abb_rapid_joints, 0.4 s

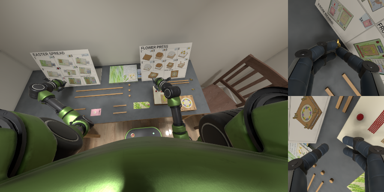R joints -6 -18 131 23 -49 147, 488 -133 105, 46 10 -88, -75 -49 -44, 25, tips 0 -22 146, 12 20 147, -12 20 147. L joints 50 21 86 46 -78 81, 551 643 79, 40 35 -85, 75 -65 9, 0, tips 0 8 144, 12 -6 146, -12 -6 146. Torso joints 598. Base. Camera 93 1 781, 41 -4 -91, -8 -100 0
T_ROB_R: MoveAbsJ [-6.2,-17.7,130.7,23.4,-49.4,147.1], vmax, fine, tool0;
T_ROB_R: g_MoveTo 25.0;
T_ROB_R: Set_thumb [0.0,-22.0,145.6];
T_ROB_R: Set_index [11.5,20.3,146.9];
T_ROB_R: Set_middle [-11.5,20.1,147.0];
T_ROB_L: MoveAbsJ [49.9,20.8,86.1,45.8,-78.2,80.7], vmax, fine, tool0;
T_ROB_L: g_MoveTo 0.0;
T_ROB_L: Set_thumb [0.0,8.4,144.5];
T_ROB_L: Set_index [11.5,-6.2,146.1];
T_ROB_L: Set_middle [-11.5,-6.2,146.3];
Set_torso [598.4];
Set_base [0.0,0.0,0.0];

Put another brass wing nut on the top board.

T_ROB_R: MoveAbsJ [-5.7,-17.9,130.8,24.1,-49.4,146.5], vmax, fine, tool0;
T_ROB_R: g_MoveTo 24.9;
T_ROB_R: Set_thumb [0.0,-21.6,144.9];
T_ROB_R: Set_index [11.5,20.2,146.9];
T_ROB_R: Set_middle [-11.5,20.0,147.1];
T_ROB_L: MoveAbsJ [49.6,20.3,86.9,45.5,-78.3,81.0], vmax, fine, tool0;
T_ROB_L: Set_thumb [0.0,1.1,141.3];
T_ROB_L: Set_index [11.5,-1.1,143.6];
T_ROB_L: Set_middle [-11.5,-0.6,143.9];
Set_base [-14.9,-60.5,0.0];
